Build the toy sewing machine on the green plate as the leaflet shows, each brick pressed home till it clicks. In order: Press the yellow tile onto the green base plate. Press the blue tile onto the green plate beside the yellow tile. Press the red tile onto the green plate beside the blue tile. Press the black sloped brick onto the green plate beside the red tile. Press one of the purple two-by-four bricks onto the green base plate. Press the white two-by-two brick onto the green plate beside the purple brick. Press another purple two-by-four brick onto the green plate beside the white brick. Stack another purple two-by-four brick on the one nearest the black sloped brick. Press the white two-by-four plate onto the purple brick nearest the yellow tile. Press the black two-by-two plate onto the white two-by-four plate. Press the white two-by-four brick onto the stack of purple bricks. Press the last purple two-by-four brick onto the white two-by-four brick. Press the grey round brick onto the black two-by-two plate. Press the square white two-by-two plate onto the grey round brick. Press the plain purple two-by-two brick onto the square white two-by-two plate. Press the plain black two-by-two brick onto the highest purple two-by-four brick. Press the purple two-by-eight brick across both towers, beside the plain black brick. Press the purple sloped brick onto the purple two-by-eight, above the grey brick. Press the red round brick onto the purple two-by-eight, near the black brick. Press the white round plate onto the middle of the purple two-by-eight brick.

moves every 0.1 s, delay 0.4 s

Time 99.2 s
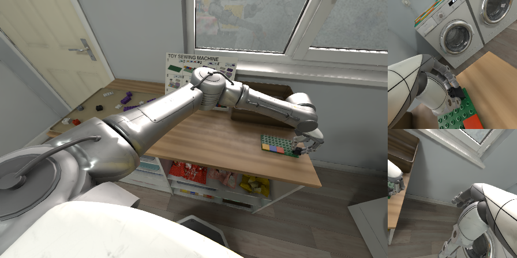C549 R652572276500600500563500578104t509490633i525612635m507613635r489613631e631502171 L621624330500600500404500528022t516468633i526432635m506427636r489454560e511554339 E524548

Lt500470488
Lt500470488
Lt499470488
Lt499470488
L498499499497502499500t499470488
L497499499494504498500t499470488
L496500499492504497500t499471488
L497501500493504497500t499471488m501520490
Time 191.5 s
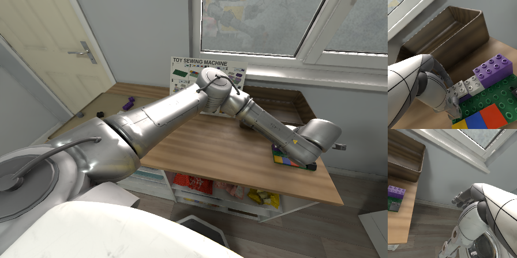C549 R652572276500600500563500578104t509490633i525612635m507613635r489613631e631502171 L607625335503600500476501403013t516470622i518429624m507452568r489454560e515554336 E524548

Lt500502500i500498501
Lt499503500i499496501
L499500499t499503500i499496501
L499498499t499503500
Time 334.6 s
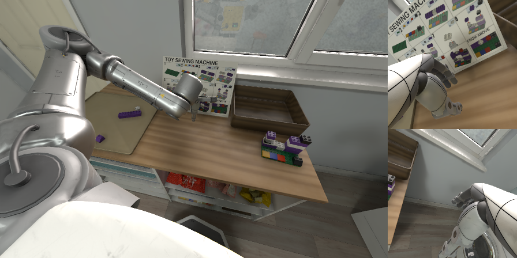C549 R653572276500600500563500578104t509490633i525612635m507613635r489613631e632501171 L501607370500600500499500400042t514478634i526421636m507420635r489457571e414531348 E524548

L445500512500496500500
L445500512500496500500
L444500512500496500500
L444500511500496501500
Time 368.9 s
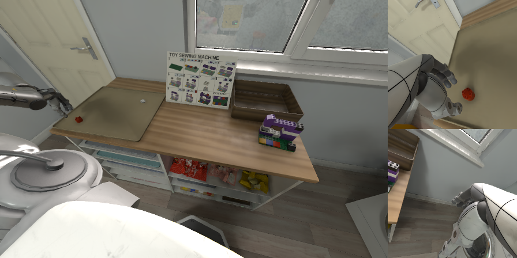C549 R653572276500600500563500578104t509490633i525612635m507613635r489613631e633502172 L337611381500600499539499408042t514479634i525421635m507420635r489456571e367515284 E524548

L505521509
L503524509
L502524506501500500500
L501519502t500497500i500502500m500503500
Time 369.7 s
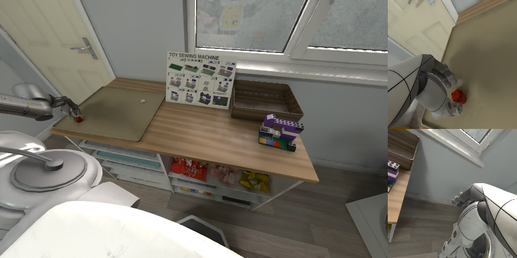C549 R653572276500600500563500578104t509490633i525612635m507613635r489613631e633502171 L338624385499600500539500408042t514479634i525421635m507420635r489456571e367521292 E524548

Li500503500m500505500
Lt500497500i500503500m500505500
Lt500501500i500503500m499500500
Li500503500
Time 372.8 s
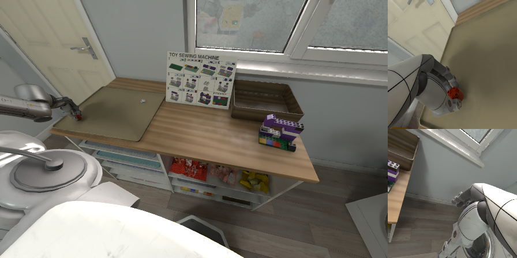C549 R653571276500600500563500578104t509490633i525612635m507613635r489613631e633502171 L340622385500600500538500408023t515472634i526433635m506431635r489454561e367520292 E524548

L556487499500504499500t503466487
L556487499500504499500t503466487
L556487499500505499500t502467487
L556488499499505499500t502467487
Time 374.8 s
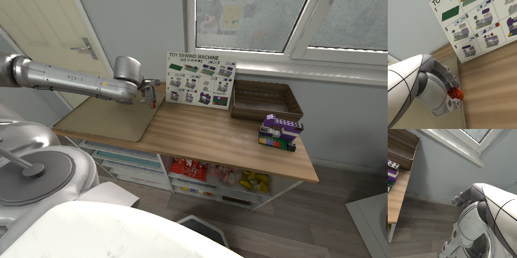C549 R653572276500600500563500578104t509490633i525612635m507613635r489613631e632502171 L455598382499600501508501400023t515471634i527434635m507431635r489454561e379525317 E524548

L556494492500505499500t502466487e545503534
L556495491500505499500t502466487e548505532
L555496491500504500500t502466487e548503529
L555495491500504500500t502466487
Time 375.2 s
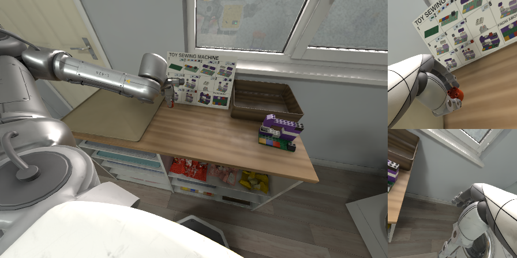C549 R653572276500600500563500578104t509490633i525612635m507613635r489613631e632501171 L478595379500600500502500400023t515471634i527434635m507431635r489454561e392528333 E524548

L555496490500504499500t502466487
L555496490500505499500t502466487
L554497490500505499500t502466487e552502515
L554497490500505499500t502466487e554499511
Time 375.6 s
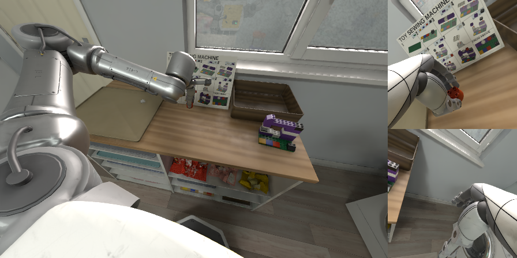C549 R653572276500600500563500578104t509490633i525612635m507613635r489613631e632501171 L502593375500600500495500400023t515471634i527434635m507431635r489454561e412529347 E524548

L554497489501504499500t502466487
L554498489501504500500t502466487
L554498489500505499500t502466487
L555498489500505499500t502466487e554501498
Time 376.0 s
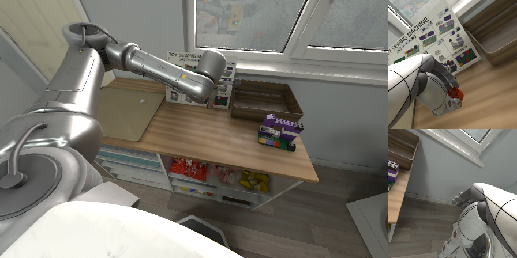C549 R653572276500600500563500578104t509490633i525612635m507613635r489613631e631501171 L526592372500600500489500401023t515471634i527434635m507431635r489454561e433530355 E524548

L554498489500505499500t502466487
L554497489501504499500t502466487
L553498489501504499500t502466487
L554498489500505499500t502466487e550503487
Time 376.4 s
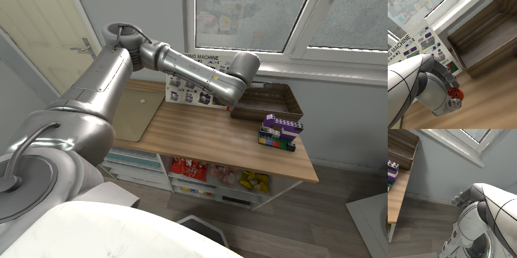C549 R652572276500600500563500578104t509490633i525612635m507613635r489613631e631501171 L549591367500600500482500402023t515471634i527434635m507431635r489454561e456531357 E524548

L554498490500505499500t503466487e550504484
L554498490501504499500t503466487e549505481
L553498489501504498500t503466487e549505478
L553499489501504498500t503466487e547506475
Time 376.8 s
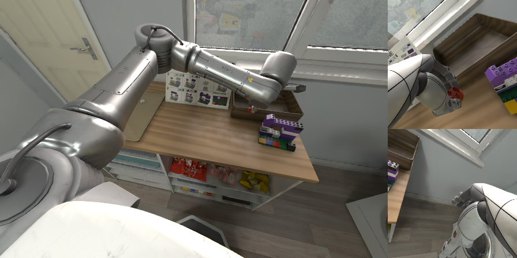C549 R652572276500600500563500578104t509490633i525612635m507613635r489613631e631501171 L573591363499600500476500403023t515471634i527434635m507431635r489454561e478532354 E524548

L549501491t503466487e547507472
L543506492t503466487
L533511494500501499500t503466487
L523515496t503466487
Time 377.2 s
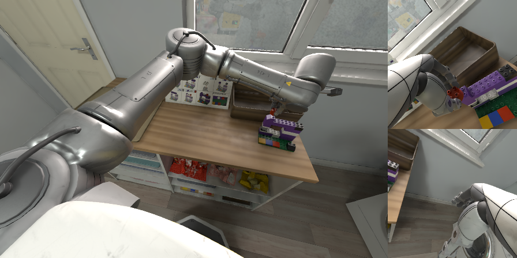C549 R652572276500600500563500578104t509490633i525612635m507613635r489613631e631501171 L596591358499600500470499405023t515471634i527434635m507431635r489454561e499533346 E524548

L512515498501500499500t503466487
L504512500t503466487
L500508500t503466487
Lt503466487
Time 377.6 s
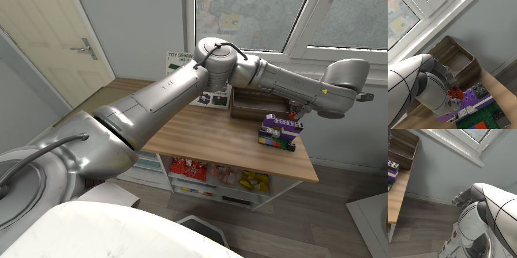C549 R652572276500600500563500578104t509490633i525612635m507613635r489613631e631501171 L615593354499600499468499405023t515471634i527434635m507431635r489454561e516536335 E524548

Lt503466487
Lt503466487
Lt503466487
Lt503466487
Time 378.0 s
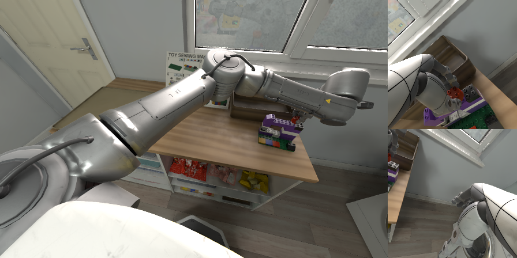C549 R652572276500600500563500578104t509490633i525612635m507613635r489613631e631501171 L619599354500600500468500405023t515471634i527434635m507431635r489454561e519540332 E524548

Lt503466487
Lt503466487
Lt503466487
L497499500t503466487
Lt503466487
L497499500t503466487
Lt503466487
Lt503466487
Lt503466487
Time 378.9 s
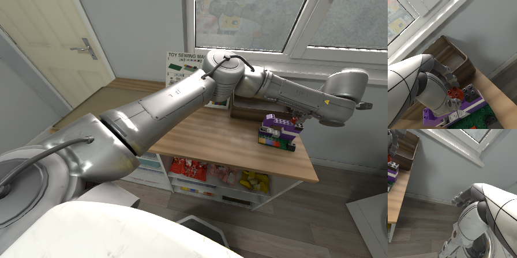C549 R652572276500600500563500578104t509490633i525612635m507613635r489613631e631501171 L618599354500600500468500405023t515471634i527434635m507431635r489454561e519541333 E524548

L497500500t503466487
L496502501t503466487
L496503501t503466487
L498503500t503466487
L499504499t503466487i496517494
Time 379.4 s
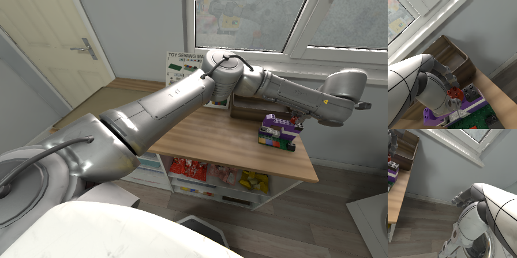C549 R652572276500600500563500578104t509490633i525612635m507613635r489613631e631501171 L618599354500600500468500405023t515471634i527434635m507431635r489454561e519541333 E524548

L499506499t503466487
L498507500t503466487m499516493
L498509500t503466487
L499512500t503466487
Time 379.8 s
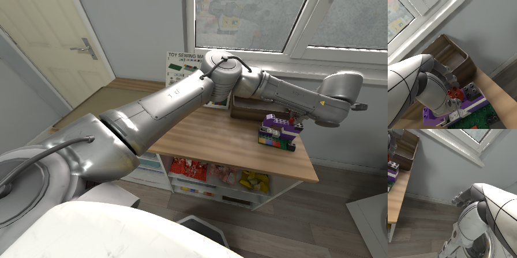C549 R652572276500600500563500578104t509490633i525612635m507613635r489613631e631501171 L617601355500600500468500405023t515471634i527434635m507431635r489454561e518541333 E524548

L499514500t503466487
L499514500t504466487i497516494
Lt504466487
Lt504465487
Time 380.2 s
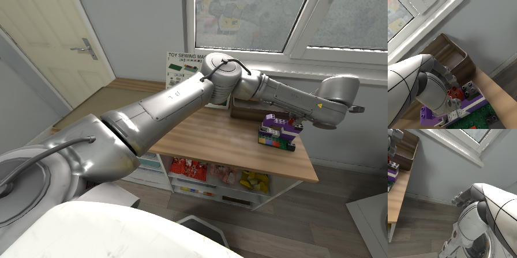C549 R652572276500600500563500578104t509490633i525612635m507613635r489613631e631501172 L618603355500600501468501405023t515471634i526434635m507431635r489454561e519543334 E524548

Lt504465487i498515494
L498512499t504465487
L498506499t504465487
L499500499t503473491i498511496m499512495
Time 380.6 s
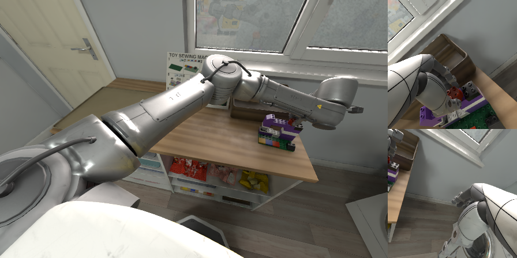C548 R652572277500600500563500578104t509490633i525612635m507613635r489613631e632502172 L618603356501600501468501405023t515472634i525434635m507432634r489454561e520544334 E524548

L499499500t501491498i499504499m500504499e500497499
L498498499t500501500i499500500m500501500e500495499
Lm501500500e500497499
L498497499t500500499i500499500m500499500
L498491500t500499500
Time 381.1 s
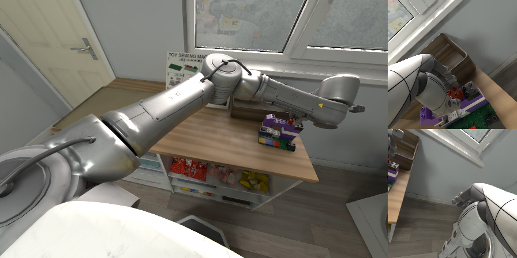C549 R652572276500600500563500578104t509490633i525612635m507613635r489613631e631502172 L618602355500600500468500405023t515472634i526434635m506431635r489454561e519543333 E524548

L499485499t500501500i500497500m500497500
L499481499t499505500i500491500m500493499r500501503
L498481499i500489500m500492500r500502506
L498488500t500503500m500494500r500503507
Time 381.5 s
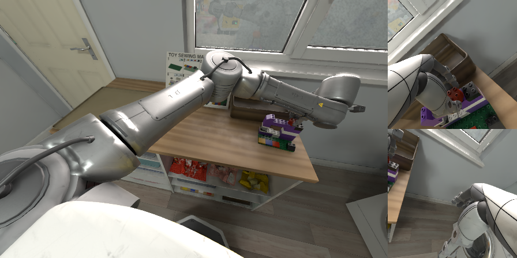C549 R652572276500600500563500578104t509490633i525612635m507613635r489613631e631501171 L617602355500600500468500405028t514475634i526432635m507430635r489454561e518542333 E524548

L498495499r500501506
Lr500500505
Lr500500503
Lm500499500
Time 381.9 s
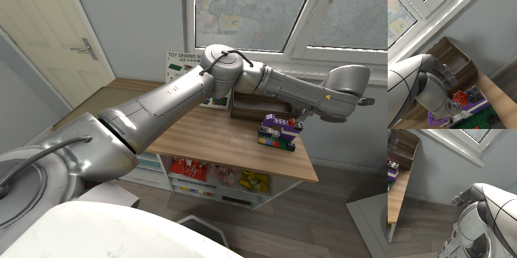C549 R652572276500600500563500578104t509490633i525612635m507613635r489613631e631501171 L617595355500600500468500405040t514479634i526423635m507423635r489456565e518538333 E524548

Lt499503501i499495502m500504498
Lt498512502i497484503m499518487
L499499500t496523501i493477501m499531465
Lt496526498i493475497m500525455
Lt497519497i494483496m501512462
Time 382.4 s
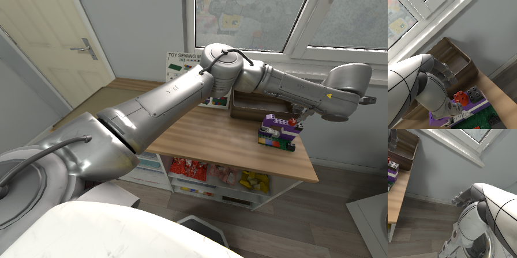C549 R652572276500600500563500578104t509490633i525612635m507613635r489613631e631501171 L617595355500600500468500405042t514479634i526421635m507421635r489457571e518538333 E524548

Lm501503484
Lm501501493
Lm500500497
hold
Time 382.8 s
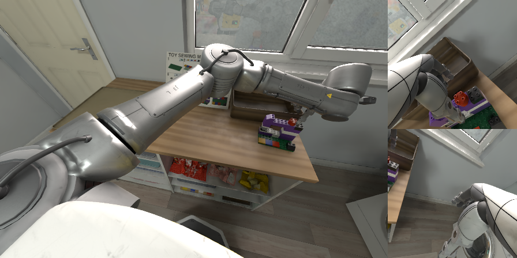C549 R652572276500600500563500578104t509490633i525612635m507613635r489613631e631501171 L618595355500600500468500405060t510500635i520397637m506451601r489457571e518538333 E524548

hold
hold
hold
hold
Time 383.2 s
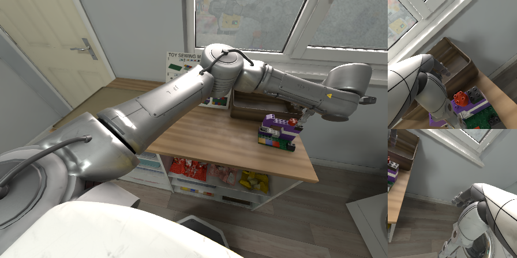C549 R652572276500600500563500578104t509490633i525612635m507613635r489613631e631501171 L618595355500600500468500405073t509510633i517388634m507453581r489457571e518538333 E524548

hold
L490500502t501495501i500507502
L479500506500501500500t501491501i499511501
L466501512t502489501i500513501
L456503516t502489500i500511499e462498527
L450504518500501500500t502490498i500510496e455497528
L447503518t502490495i500510493e453497526
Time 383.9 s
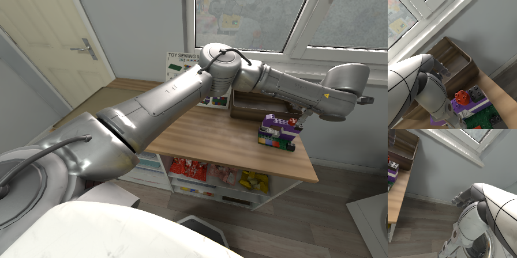C549 R652572276500600500563500578104t509490633i525612635m507613635r489613631e631501171 L615595356500600500468500405069t509507633i517392635m506453581r489457571e517538334 E524548

L446504518499501501500t503490492i500510490
L446504518499502501500t502490490i500510492
L446505519t502491493i500504495
L446503519t501497497i500503499e450498513
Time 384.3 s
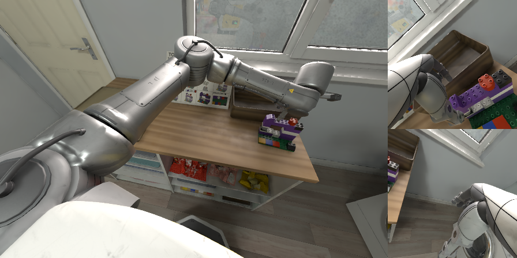C549 R652571276500600500563500578104t509490633i525612635m507613635r489613631e631501171 L598596362501600501466501406046t512493633i516408633m506453581r489457571e501536345 E524548

L446503519499501500500t500499499i500502500e449498510
L446504519e449499507
L446504519500502501500t500498500i500501500
L447504518t500500501
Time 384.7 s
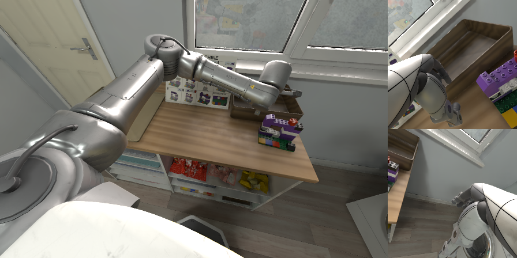C549 R652572276500600500563500578104t509490633i525612635m507613635r489613631e631501171 L576598370500600500464501407028t515481623i516418623m506453581r489457571e479537355 E524548

L447504519t500497500i501504499m500500499
L447504519499501500500t500500499i500500499e450498495
L446504519t500500499i500501500
L446503518500501500500t500499500i499498501
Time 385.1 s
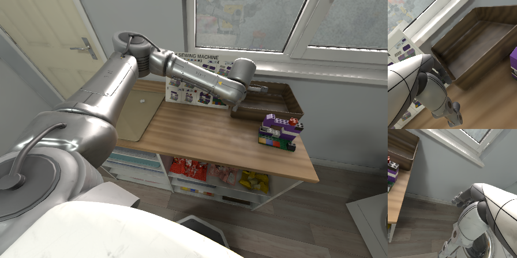C549 R652571276500600500563500578104t509490633i525612635m507613635r489613631e631501171 L554600378500600501462501407027t515480622i517420624m506453581r489457571e457536358 E524548

L447503518500501500500m500500501
L447504519500501500500i500499500e455497485
L447504519500502500500
L447504518
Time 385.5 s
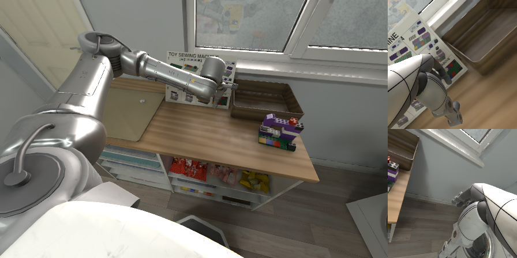C549 R652571276500600500563500578104t509490633i525612635m507613635r489613631e631501171 L532602386500600500461500408026t515480622i517422623m506453580r489457571e435536356 E524548

L447504518
L447504519500501500500
L447504519e470493480
L447504518500501500500
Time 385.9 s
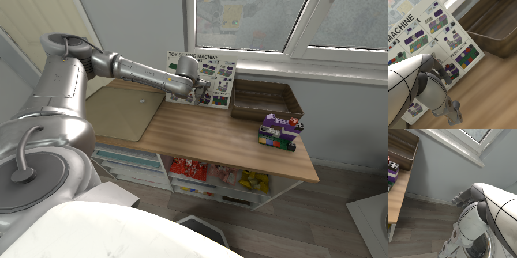C549 R653571276500600500563500578104t509490633i525612635m507613635r489613631e631501171 L510604394500600500458500409025t515478622i517421623m506453581r489457571e415535350 E524548

L447503518500501501500
L447504518500501501500
L447504518500501500500
L448503518500501500500
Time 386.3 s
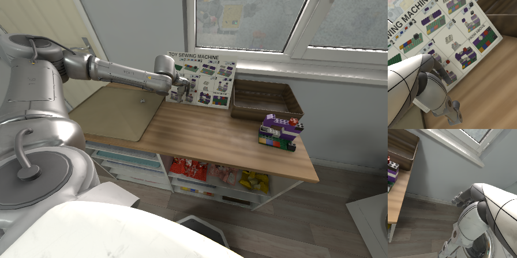C549 R653571276500600500563500578104t509490633i525612635m507613635r489613631e632501171 L488606402501600500457500410025t515478622i517421623m506453581r489457571e400534341 E524548

L448503518500501500500
L448503518500501500500e491495490
L447504518500501500500e494493492
L447503519501501500500e495496494
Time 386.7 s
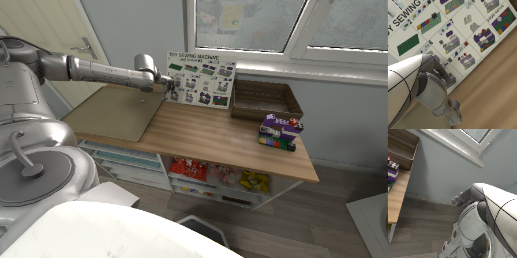C549 R653571276500600500563500578104t509490633i525612635m507613635r489613631e632501171 L466608410500600500456500410025t515478622i517421623m506453581r489457571e390532332 E524548

L448503518501501500500
L450503517500501501500
L455503515500501501500
L461502514
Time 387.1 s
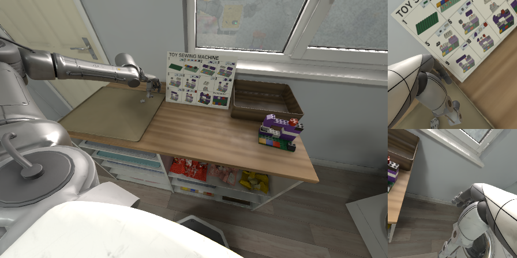C549 R653572276500600500563500578104t509490633i525612635m507613635r489613631e632501171 L444610418501600499454500411025t515478622i517421623m506453581r489457571e385529327 E524548

L468501511500501501500
L474501508
L482500505
L489500503
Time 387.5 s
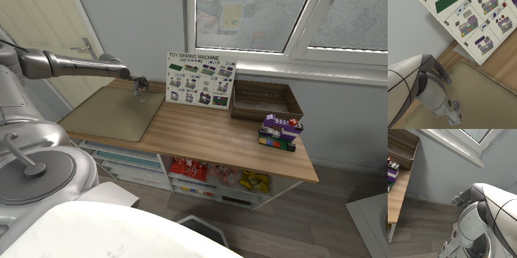C549 R653572276500600500563500578104t509490633i525612635m507613635r489613631e632501171 L424612426501600500453500412025t515478622i517421623m506453581r489457571e384530326 E524548

L495499501
hold
L500499499
hold
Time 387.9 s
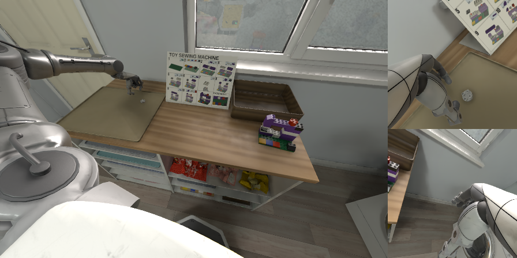C549 R653572276500600500563500578104t509490633i525612635m507613635r489613631e632501171 L414612429500600499452500412025t515478622i517421623m506453581r489457571e385532327 E524548

hold
hold
L501499499
L502499499
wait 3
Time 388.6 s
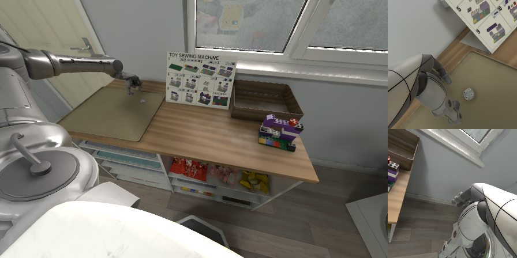C549 R653572276500600500563500578104t509490633i525612635m507613635r489613631e632501171 L413613430500600499452499412025t515478622i517421623m506453581r489457571e385533327 E524548

L502505499
L505513500
L509523502501501499500
L510529503e510511511
L508531502
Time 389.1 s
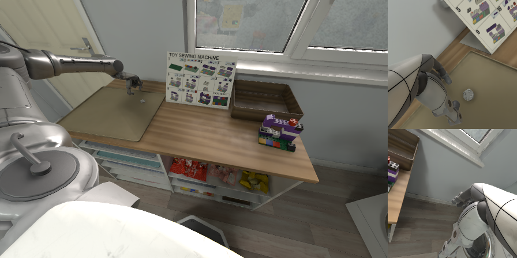C549 R653572276500600500563500578104t509490633i525612635m507613635r489613631e632501171 L414613430500600500452499412025t515478622i517421623m506453581r489457571e385533327 E524548

L504525501
L501519499
L500512498
L500506498
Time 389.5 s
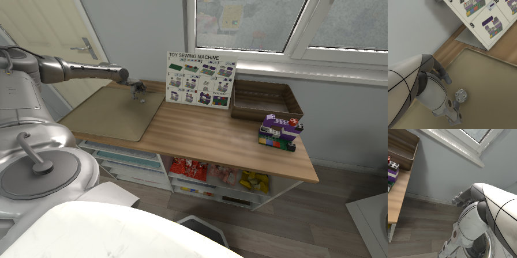C549 R653571276500600500563500578104t509490633i525612635m507613635r489613631e632501171 L417623431501600500451500413025t515478622i517421623m506453581r489457571e387536330 E524548

hold
hold
Lt500498500i500502500
L500499499t501495500i501505500
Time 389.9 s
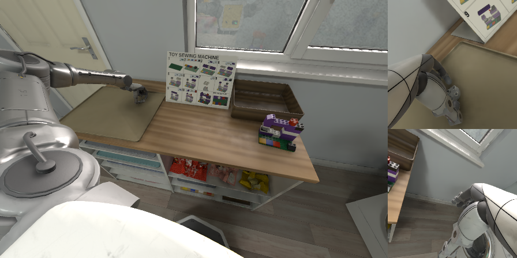C549 R653571276500600500563500578104t509490633i525612635m507613635r489613631e632501171 L418631431501600500451500413025t515478622i517421623m506453581r489457571e389540333 E524548

hold
Lt501495500i501505500
Lt501495500i500505500
Lt501495500i500505500
Lt501495500i500505500
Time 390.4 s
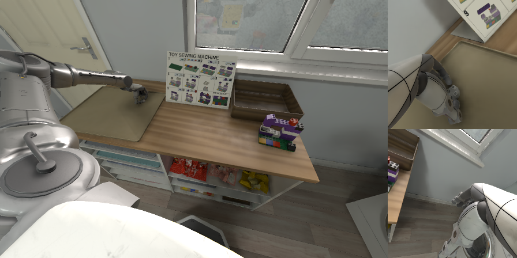C549 R653571276500600500563500578104t509490633i525612635m507613635r489613631e632501171 L418631431501600500451501413021t515475622i517424623m506453581r489457571e389540333 E524548

Lt500498499i500502499m500500499
Lt500496498i501504498m500500498r500500499
Lm500500496r500500497
Lt500495499i501505499
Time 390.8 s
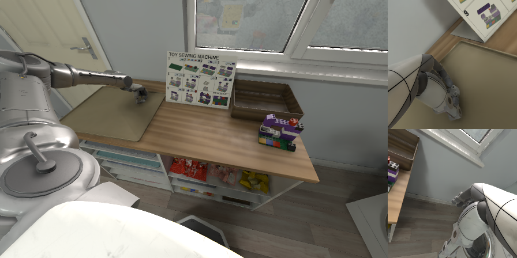C549 R653571276500600500563500578104t509490633i525612635m507613635r489613631e632501171 L418631431501600500451501413013t516471623i518428624m507453580r489457571e389540333 E524548

Lt500495499m500500497r500500497
Lt500495499m500500497r500499497
Lt500495499m500500497
hold
